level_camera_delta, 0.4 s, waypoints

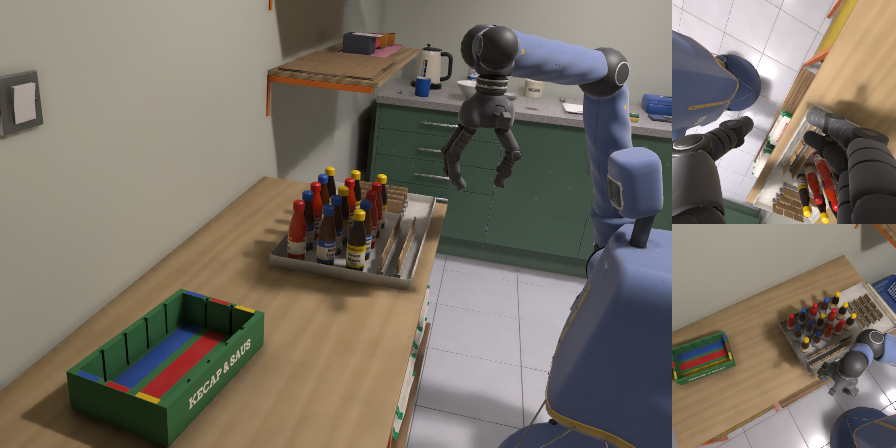R 319 379 1183, 1 100 0, -99 1 -15, 68, tips 0 -52 177, 15 38 178, -15 38 178. Base. Camera 663, 3 39 92, 100 -7 0

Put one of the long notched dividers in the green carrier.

R468505529500536501464t500519500i500481500m500481500
